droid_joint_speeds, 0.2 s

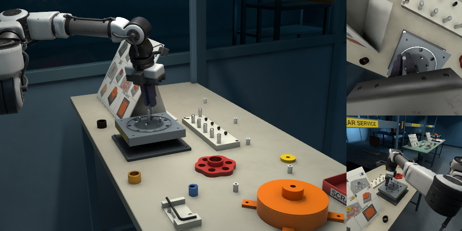R joints -84 105 85 121 -93 -83 -74, 658 178 115, 17 13 -98, 58 -82 -1, 11. Torso joints 621. Base. Camera 266 -966 490, 36 87 -33, 92 -39 -3

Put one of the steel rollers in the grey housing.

[-0.02, -0.06, 0.01, 0.02, 0.04, 0.05, 0.04, 0.94, 0.000, 0.000, 0.000, 0.00]
